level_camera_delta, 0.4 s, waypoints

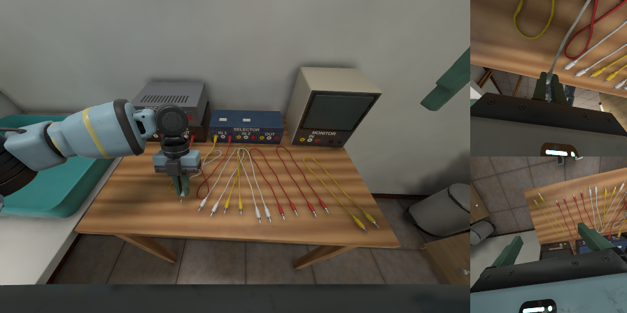R 334 109 199, 0 100 0, -100 0 0, 110. L -152 411 226, -1 91 -41, 100 0 -1, 11. Base. Head 0 49. Camera 481, 0 75 66, 100 0 0

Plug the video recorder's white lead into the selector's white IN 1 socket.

R500500500 L527485546500416500489
